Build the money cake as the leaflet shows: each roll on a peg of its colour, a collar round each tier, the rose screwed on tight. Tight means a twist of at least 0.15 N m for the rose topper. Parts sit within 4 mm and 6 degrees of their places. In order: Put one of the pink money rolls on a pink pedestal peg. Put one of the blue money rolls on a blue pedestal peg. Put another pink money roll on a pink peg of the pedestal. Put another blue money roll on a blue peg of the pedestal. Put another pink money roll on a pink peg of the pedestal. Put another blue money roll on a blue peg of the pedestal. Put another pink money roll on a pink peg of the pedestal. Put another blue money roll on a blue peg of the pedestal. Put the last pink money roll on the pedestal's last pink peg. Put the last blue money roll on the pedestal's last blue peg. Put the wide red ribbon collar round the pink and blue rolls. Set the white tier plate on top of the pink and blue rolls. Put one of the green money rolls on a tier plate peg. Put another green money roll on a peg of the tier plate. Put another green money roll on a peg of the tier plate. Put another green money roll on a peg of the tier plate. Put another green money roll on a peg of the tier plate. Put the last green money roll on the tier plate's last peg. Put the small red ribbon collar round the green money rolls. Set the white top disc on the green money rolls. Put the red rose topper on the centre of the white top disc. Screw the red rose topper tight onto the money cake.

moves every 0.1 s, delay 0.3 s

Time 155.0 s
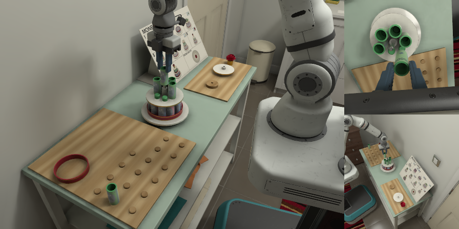C538 R493619464500600500579500438027e560498424

R501525499
R501527500
R502527500
R502524500
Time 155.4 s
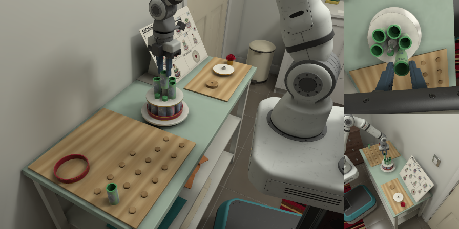C538 R493624463500600500579500438027e558499425

R502519500
R502513499
R502507499
hold
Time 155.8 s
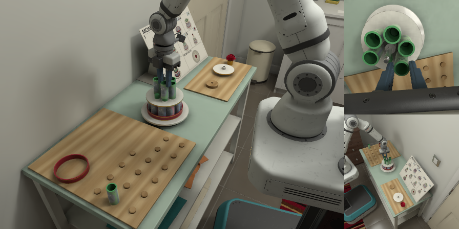C538 R493635463500600500579500438027e552503429

R501501500
hold
R501501500500500500517
hold
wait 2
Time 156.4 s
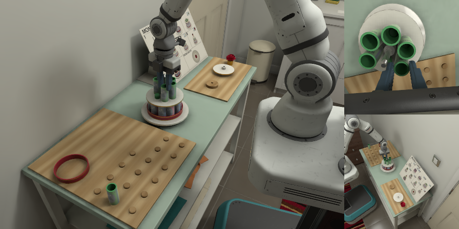C538 R493637463500600500579500438027e550505430

hold
hold
R501498500
R500487499
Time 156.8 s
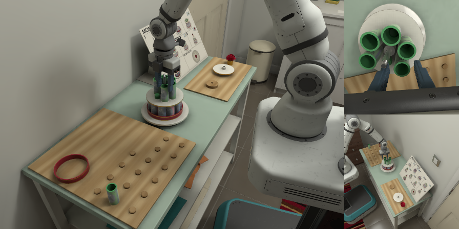C538 R493638463500600500579500438044e550505430

R498477495500499500500
R490485480500493500500
R480500465500487500500
R474509457500484500500
